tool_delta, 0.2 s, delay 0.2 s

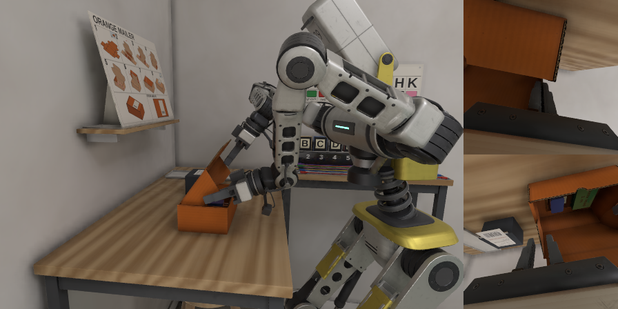R -9 189 921, -58 81 8, -10 2 -99, 24. L -59 253 730, -92 37 15, -17 -2 -99, 2. Base. Camera 349, 0 18 98, 100 -1 0

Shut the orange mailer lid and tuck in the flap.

R481470477488516463528 L502501501499501500498 B500500500
